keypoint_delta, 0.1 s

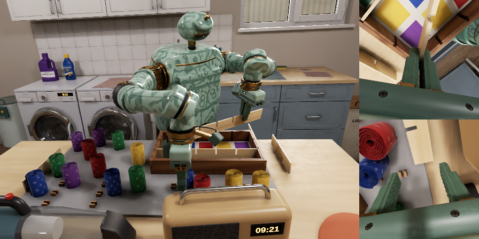R -8 385 536, -1 100 1, -7 1 -100, 58. L 225 346 870, -9 98 19, -49 -21 85, 4. Base. Camera 504, -2 37 93, 100 4 0

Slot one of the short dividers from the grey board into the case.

R498535500501501497500499497 L483499505514504487505500492 B500500500
